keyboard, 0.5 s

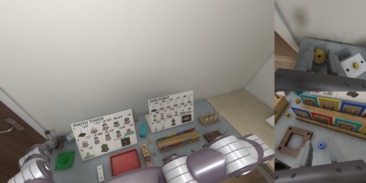R 373 868 293, -52 71 48, 68 1 73, 40. L -623 922 433, -20 72 67, 96 0 28, 34. Base. Head -17 43. Camera 1737, 0 69 73, 100 0 0

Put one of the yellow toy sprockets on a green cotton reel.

L> d36 r52 s93 e7 x9
